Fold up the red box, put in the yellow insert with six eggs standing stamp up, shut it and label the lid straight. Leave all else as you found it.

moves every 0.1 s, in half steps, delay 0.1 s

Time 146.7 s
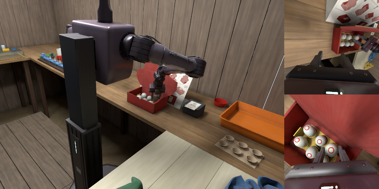C527 R533665560500592539600500501044e568573470 L471632601538587467565450443060e379555589

R503528495
R501514496
R501506496
R501502496
hold
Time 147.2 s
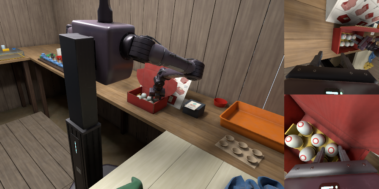C527 R533671560500592540600500501044e567576471 L470632601538587467565450443060e379555589

hold
R499500496498500500510
R499500496498500500509
hold
hold
R500498498
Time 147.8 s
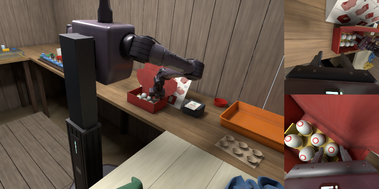C527 R533671559500592539600499501054e567576471 L470632601538587467565450443060e379555589

hold
R498470498
R495420493e516464493
R500390480504492503500e524448472
R510388463505478505500e532444437
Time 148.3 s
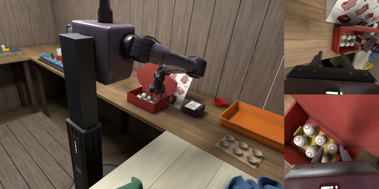C527 R533660559499592539600500502053e569573470 L471632601538587467565450443060e379555589

R522398441507466508500e527446410
R534412425508460510500e519448388
R542422417510458512500
R543426413510458512500
R536432436503482525539
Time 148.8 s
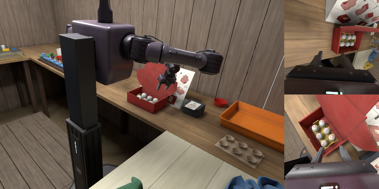C527 R541634540478588542593506535053e574558443 L471632601538587467565450443060e379555589

R527442479486526548500
R523450509472554564500 L511486498488492498532
R519452518468562567500 L532460494469480491500
R519452516468562567500 L547440489455470489500
R520452512468562567500 L550434486451468488500
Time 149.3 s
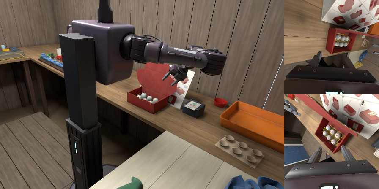C527 R548619538450577541583555497072e573555434 L475626600545579458568439459073e380556590

R520452512468564567500e498506498 L550432486452468486500
R519454516470564567500 L550434486451466488500
R523460525470562565500 L557440500459472489500
R526470534468560563500 L566450516471482492500
R530480543478546548500 L566464526485490495500
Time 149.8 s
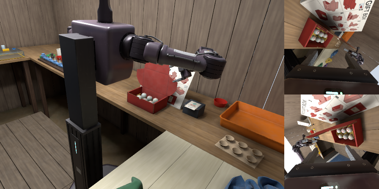C527 R555607544437554556517579442092e573559432 L491609599566552446566425508092e381558590

R531490547491522525500 L553482528
R521494537 L534492521
R507494516
R496496499500500498500
R495496495
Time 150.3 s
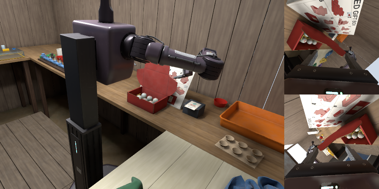C527 R560606553437548561494575435092e573562438 L501605605568549446564425513092e392560594

hold
hold
L502500500
R502502498 L502500498
R503502496 L501500496
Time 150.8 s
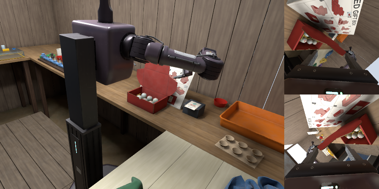C527 R560606553438549561495575435092e573562438 L501605605569549446564424513092e391560594

hold
L498498498
hold
hold
R482512517 L518512483498498500500
R466524534498500500500 L537524469498498502500e523512505
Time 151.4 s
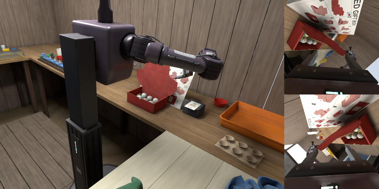C527 R561606553438549561495576435092e573562438 L501605605569549446564424513092e392560594

R461528539498500502500 L542528466
R466524534502498498490e501512535 L537524469504500499490
R471516512522488482500e499502504 L514516470522510482500
R476504487540478463488 L489504473540520463487
R476498470545476460500 L473498472543524460500
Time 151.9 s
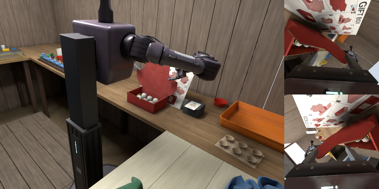C527 R552613562437548561502579439092e573565444 L511612597570549447561421507092e395564595

R472498468542478464497 L472496470541524462500
R476502470538480467500 L476502470538522467493
R479504475534480466495 L479508475536520473494
R484506480530480463500 L484508480540520476500
R487508483527480461492 L487510483543518478492
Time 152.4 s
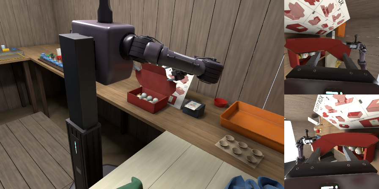C527 R546613554440545567541588477074e572564433 L504613590574545450528412463074e383563590

R490510488526480454500 L490512488547516479500
R494516491523482450494 L492516490553516482494
R497518493515484446500 L495518495557518493500
R501522496504484440495 L496520499558518504495
R504522499489486436500e513478537 L499522504561512519500e525484516
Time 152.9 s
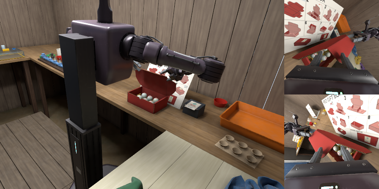C527 R543617551451555567577564505060e571562429 L502617587574555461506437423060e379560589

R506520501479494434500e516472559 L501520504563506530500
R507516504483508435500e513482554 L505516507560494525500
R508512502491516443500 L502510509554484515500
R502504498499512467500 L499502504533486507500
R500500498500504490497 L500498500512494501497
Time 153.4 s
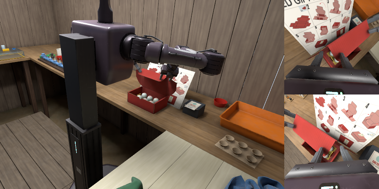C527 R545622552492581558600510500056e574557441 L502622589559581500514490402056e387558593

L500500498
hold
hold
hold
R498500498
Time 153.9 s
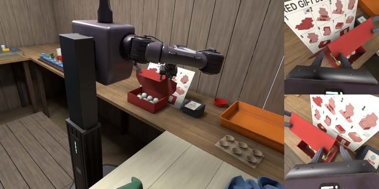C527 R545622552497581558600505498053e574557442 L502622589559581506517495402053e387558593

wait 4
L498498498
hold
L498498498
hold
L498498498
R500500498501504494514 L498496498506498501514
R507494497501514465500 L497492504532486505500
R513486495503522439540 L496484509558478506540e553496521
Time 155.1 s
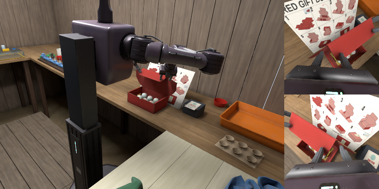C527 R545622552499581559600504497053e574557442 L502621589558581508517497402053e387558593

R524482503505498458540e503484525 L502482521541502500540e517482508
R531490517505462495536e498484453 L513488533505538495540e464478486
R529504516501458527519 L512504531475542495527
R515518507495476552500 L505518513447524499500
R502524498490498555486 L500524498442504502488
